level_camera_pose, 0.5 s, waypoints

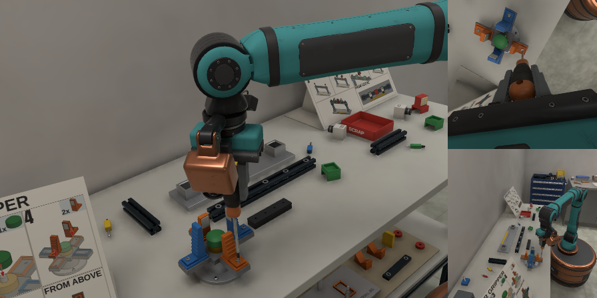R -22 397 592, 0 100 0, 96 0 -28, 31. Camera 620, -4 47 88, 100 9 0
R494599398500600500596500472031

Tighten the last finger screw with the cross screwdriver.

R494601398500600500584500554022
